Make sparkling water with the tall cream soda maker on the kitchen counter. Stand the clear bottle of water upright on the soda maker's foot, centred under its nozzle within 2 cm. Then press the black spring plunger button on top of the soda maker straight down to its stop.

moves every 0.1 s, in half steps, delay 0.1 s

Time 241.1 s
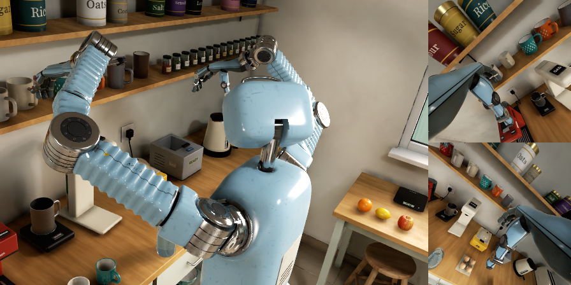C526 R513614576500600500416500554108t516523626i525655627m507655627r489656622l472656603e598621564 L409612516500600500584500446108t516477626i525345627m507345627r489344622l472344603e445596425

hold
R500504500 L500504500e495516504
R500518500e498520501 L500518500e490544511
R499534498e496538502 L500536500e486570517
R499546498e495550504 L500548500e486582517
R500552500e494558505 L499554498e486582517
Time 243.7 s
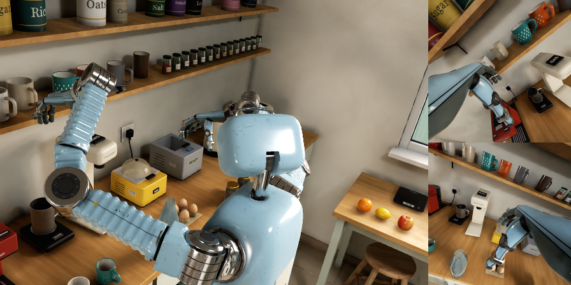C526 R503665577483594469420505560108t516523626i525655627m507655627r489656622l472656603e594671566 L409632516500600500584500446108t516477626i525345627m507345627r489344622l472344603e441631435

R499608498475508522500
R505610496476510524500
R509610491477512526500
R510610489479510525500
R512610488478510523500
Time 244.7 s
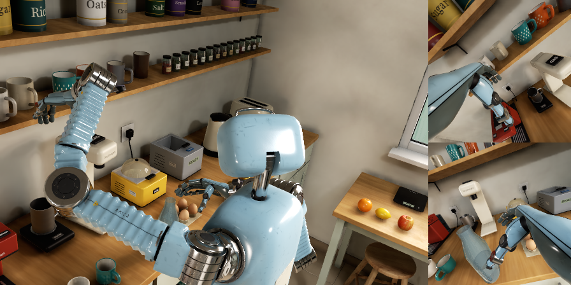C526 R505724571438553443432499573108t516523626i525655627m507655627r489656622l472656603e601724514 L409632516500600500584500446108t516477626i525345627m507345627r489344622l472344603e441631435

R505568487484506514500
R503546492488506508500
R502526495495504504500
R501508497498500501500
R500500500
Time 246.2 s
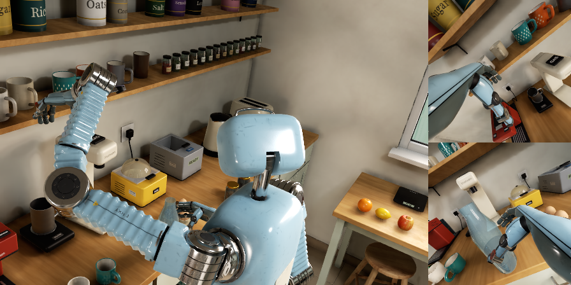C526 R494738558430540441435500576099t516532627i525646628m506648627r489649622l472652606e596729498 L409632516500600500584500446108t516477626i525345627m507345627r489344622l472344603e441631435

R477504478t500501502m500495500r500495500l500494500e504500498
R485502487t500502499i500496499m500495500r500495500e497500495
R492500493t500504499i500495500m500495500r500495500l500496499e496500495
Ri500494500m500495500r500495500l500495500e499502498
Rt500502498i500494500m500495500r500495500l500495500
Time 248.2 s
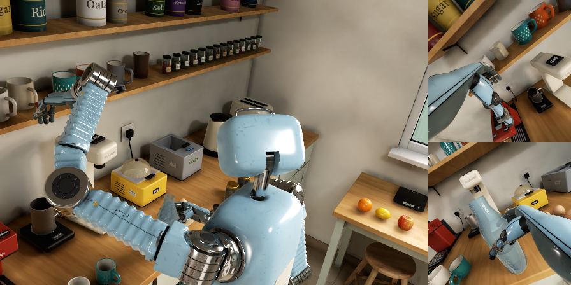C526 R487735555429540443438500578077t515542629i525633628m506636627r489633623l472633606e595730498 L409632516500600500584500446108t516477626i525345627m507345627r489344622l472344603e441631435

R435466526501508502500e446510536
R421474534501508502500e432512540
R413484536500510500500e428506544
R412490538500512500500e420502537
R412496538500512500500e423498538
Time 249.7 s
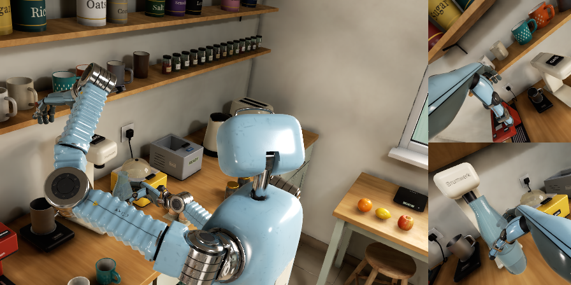C526 R442730576417541461457500590078t516540628i524634628m506636627r489633623l472633606e557729518 L409632516500600500584500446108t516477626i525345627m507345627r489344622l472344603e441631435

hold
hold
R504496498
hold
hold
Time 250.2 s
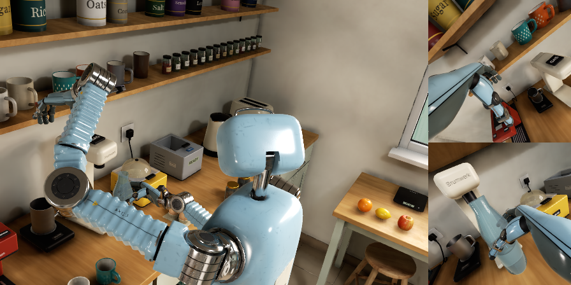C526 R442730576417541461457500590078t516540628i524634628m506636627r489633623l472633606e557729518 L409632516500600500584500446108t516477626i525345627m507345627r489344622l472344603e441631435

hold
R496498502501500502500
R488498503e496494515
R477500508e489490525
R469502514e478488523
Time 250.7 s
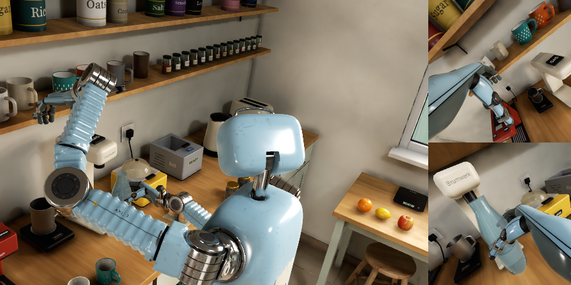C526 R440731576417540461457500590078t516540628i524634628m506636627r489633623l472633606e557729519 L409632516500600500584500446108t516477626i525345627m507345627r489344622l472344603e441631435

R459506517e464484521
R450506521
R449504523
R451502523
R453500522
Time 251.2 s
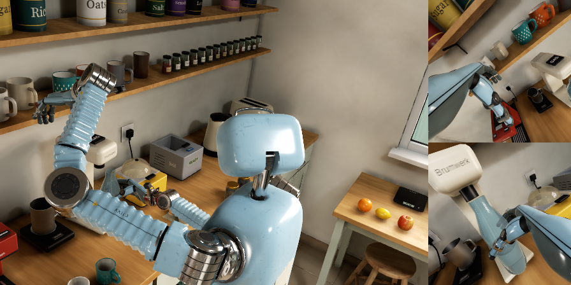C526 R427733582417540461457500590078t516540628i524634628m506636627r489633623l472633606e547723526 L409632516500600500584500446108t516477626i525345627m507345627r489344622l472344603e441631435

R456496520
R464496517
R472498511
R485502505
R495504503
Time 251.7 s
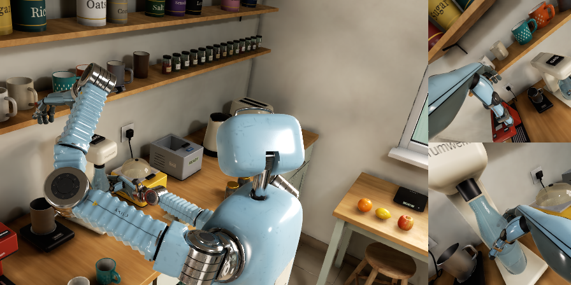C526 R417734587417540461457500590078t516540628i524634628m506636627r489633623l472633606e536716532 L409632516500600500584500446108t516477626i525345627m507345627r489344622l472344603e441631435

hold
hold
hold
R504502498t500511501i500489500m500494500r500497500
R504502500t500504500i500496500m500498500r500499500
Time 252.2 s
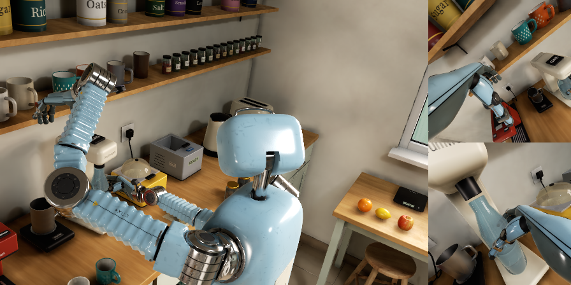C526 R416734587417540461457500590078t517540628i524634628m506636627r489633623l472633606e535715532 L409632516500600500584500446108t516477626i525345627m507345627r489344622l472344603e441631435

Rt500499500i500501500m500501500r500501500l500501500
R503500501500500500500t500497500i500503500m500503500r500503500l500504500
Rt500495499i500504500m500505500r500505500l500504500
Rt500490500i499517500m500514499r500515500l500517499
R508500503t500485498i500514500m500516499r500519500l500520496
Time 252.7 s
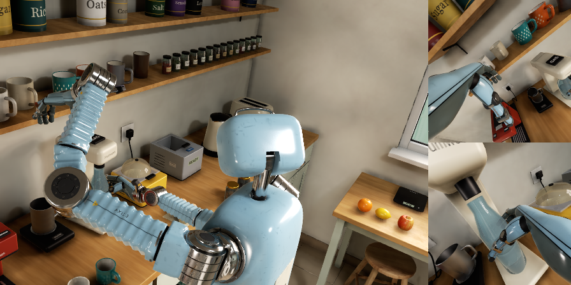C526 R417734587417540461457499590088t517535627i525639628m506641627r488639623l472638606e535716532 L409632516500600500584500446108t516477626i525345627m507345627r489344622l472344603e441631435

R520498504502500499500t500487499i500512500m500512500l499517493
R538492507504500498500t499492499l500503499
R556484512505498497500t499498500i500503500
R570470509512496492500
R579452503520492486500m500499500
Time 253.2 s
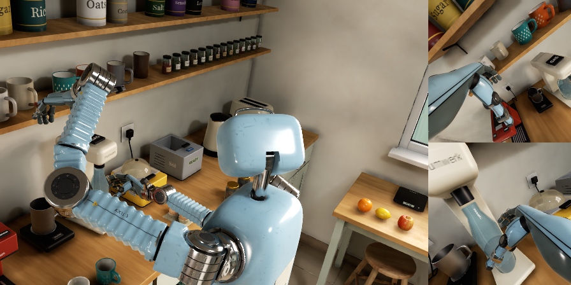C526 R427732589418544462457497590108t516522627i525655628m506656627r488656623l472656603e543719533 L409632516500600500584500446108t516477626i525345627m507345627r489344622l472344603e441631435

R573438497526490484500t500501500
R559432490529490482500
R549428486529490482500e552484536
R541426483529490482500e543476542
R535422480528490480500e533470542
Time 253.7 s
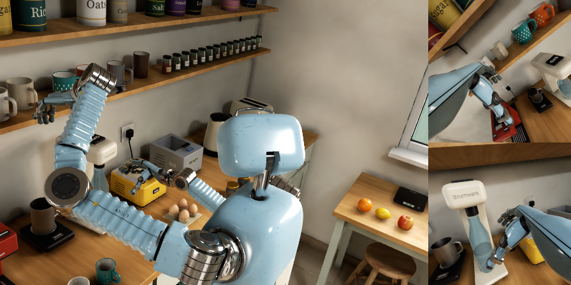C526 R445715588430565471449482584108t516523627i525655628m506655627r488656623l472656603e560719538 L409632516500600500584500446108t516477626i525345627m507345627r489344622l472344603e441631435

R531418477528490480500e525466544
R525412473529490482500e513458547
R516410473531492481500e501452550
R502404471531492481500
R484402470528492480500
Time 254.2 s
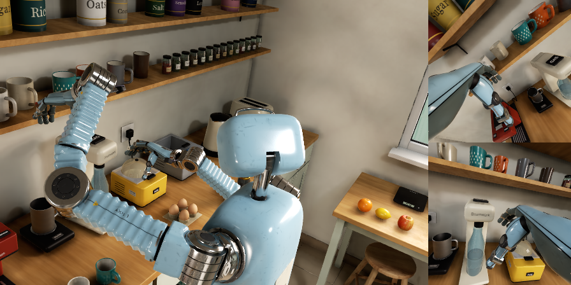C526 R452693582444582488439470573108t516523627i525655628m506655627r488656623l472656603e565709550 L409632516500600500584500446108t516477626i525345627m507345627r489344622l472344603e441631435

R457412474528492480500
R433430478528492480500
R414454489528494480500
R407476499528494480500
R420494504523494483500
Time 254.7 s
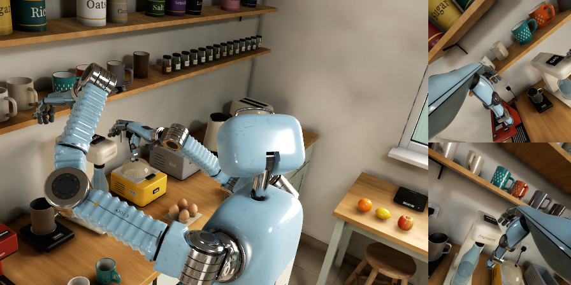C526 R439675578460591506429465561108t516523627i525655628m506655627r488656623l472656603e546691560 L409632516500600500584500446108t516477626i525345627m507345627r489344622l472344603e441631435

R440502508518494487500
R462506509514496492500
R479506507509498496500
hold
hold
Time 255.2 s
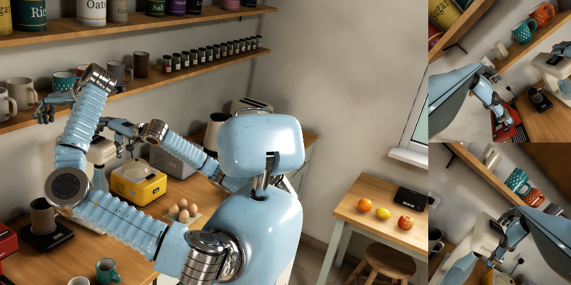C526 R424676581471594520422465552108t516523627i525655628m506655627r488656623l472656603e533684559 L409632516500600500584500446108t516477626i525345627m507345627r489344622l472344603e441631435

hold
hold
hold
R499502498
hold
R499500498
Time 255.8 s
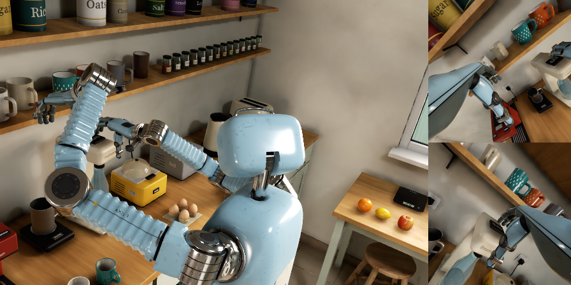C526 R424676581471594520423465552108t516523627i525655628m506655627r488656623l472656603e533684559 L409632516500600500584500446108t516477626i525345627m507345627r489344622l472344603e441631435

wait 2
R500504500
R500510500
R502514499
R502516499
R500516500
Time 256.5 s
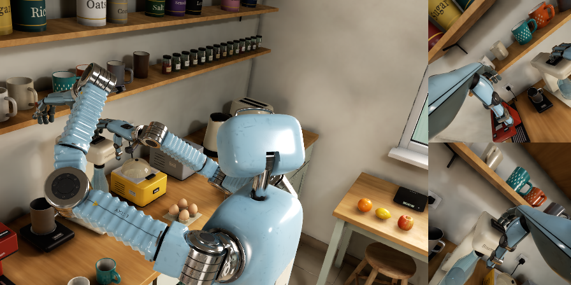C526 R424678580471594520422465552108t516523627i525655628m506655627r488656623l472656603e534685559 L409632516500600500584500446108t516477626i525345627m507345627r489344622l472344603e441631435

R500516500
R502516499
R500516500
R500514500i500499500
hold
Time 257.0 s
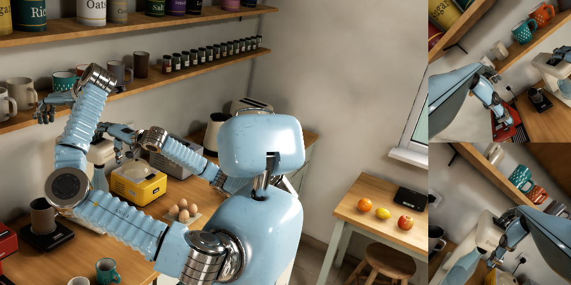C526 R424681580470593520423463552108t516523627i525656627m506657626r488656623l472656603e535688558 L409631516500600500584500446108t516477626i525345627m507345627r489344622l472344603e441631435

hold
hold
R499502503i500498501m501497502
R503492501i500497501m501496502
R516480501
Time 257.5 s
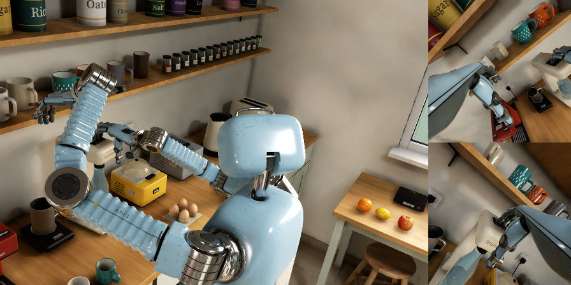C526 R424681580470593521423463552108t516523627i525656627m507657627r488656623l472656603e535688558 L409632516500600500584500446108t516477626i525345627m507345627r489344622l472344603e441631435

R533468500
R558472502
R579480503i500501500m499501500e560494525
R586488505
R583490504m500502499
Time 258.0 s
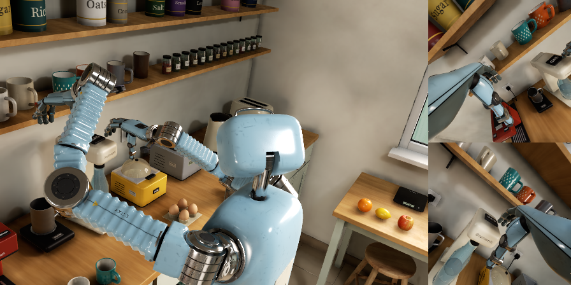C526 R439675581470593520423464552108t516523627i525654628m507654628r488656623l472656603e543686562 L409632516500600500584500446108t516477626i525345627m507345627r489344622l472344603e441631435

R572494502m500501499
R557496500
R539498500
R525498502499502498500
R512500501
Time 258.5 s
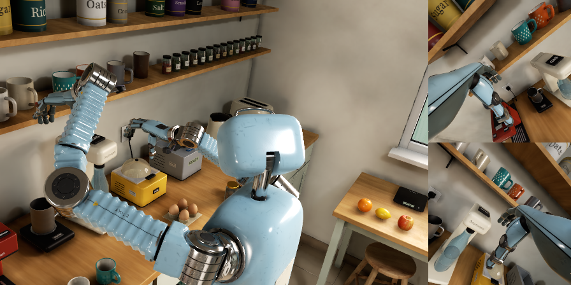C526 R455674581470593520423464552108t516523627i525655628m507655627r488656623l472656603e559687565 L409632516500600500584500446108t516477626i525345627m507345627r489344622l472344603e441631435

hold
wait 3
R502498499
R503498501
hold
hold
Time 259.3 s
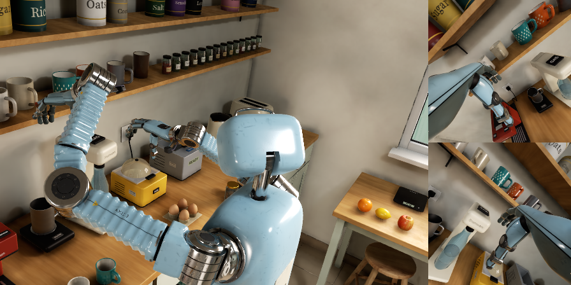C526 R456674582471594520423465553108t516523627i525655628m507655627r488656623l472656603e560687565 L409632516500600500584500446108t516477626i525345627m507345627r489344622l472344603e441631435

hold
hold
hold
hold
hold
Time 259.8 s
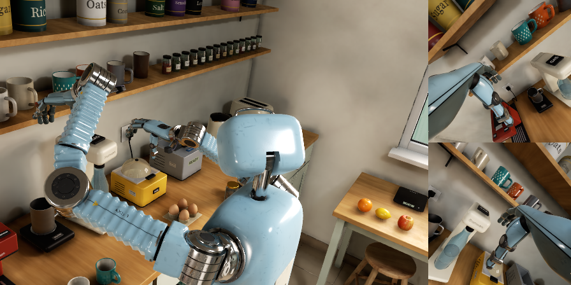C526 R456674582471594520423465553108t516523627i525655628m507655627r488656623l472656603e560687565 L409632516500600500584500446108t516477626i525345627m507345627r489344622l472344603e441631435

hold
hold
hold
hold
hold
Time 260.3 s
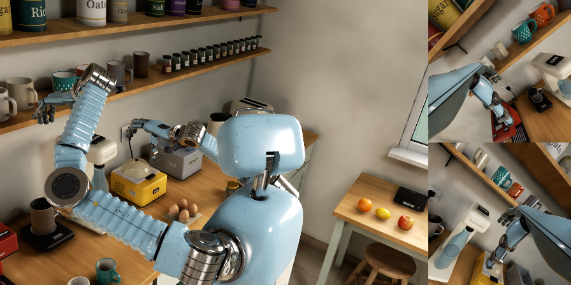C526 R456674582471594520423465553108t516523627i525655628m507655627r488656623l472656603e560687565 L409632516500600500584500446108t516477626i525345627m507345627r489344622l472344603e441631435

done
